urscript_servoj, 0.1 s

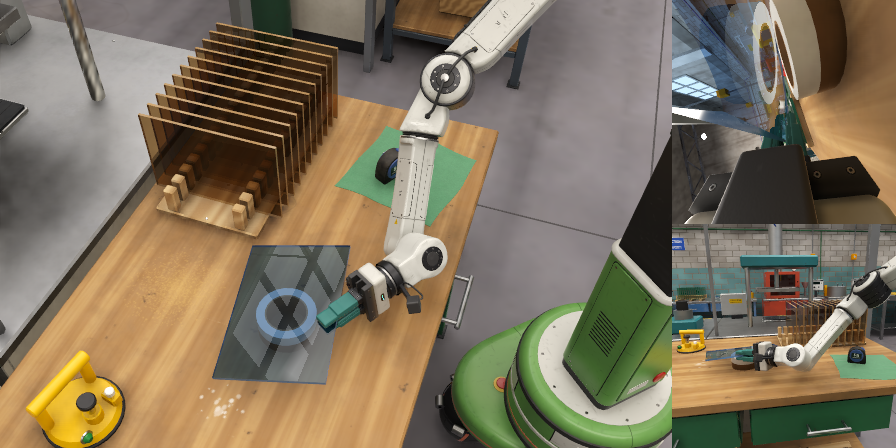R joints -86 55 -122 44 -42 -54 -119, 60 667 76, -20 97 -10, -9 -12 -99, 10. Torso joints 593. Camera -563 939 1105, 60 -28 -75, -42 -91 0
servoj([-1.5081, 0.9536, -2.1322, 0.7612, -0.7302, -0.9389, -2.0729])
rq_move(227)
set_torso([0.593])

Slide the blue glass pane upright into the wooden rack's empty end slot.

servoj([-1.4481, 0.9870, -2.1105, 0.8912, -0.7074, -0.9769, -2.1870])
rq_move(253)
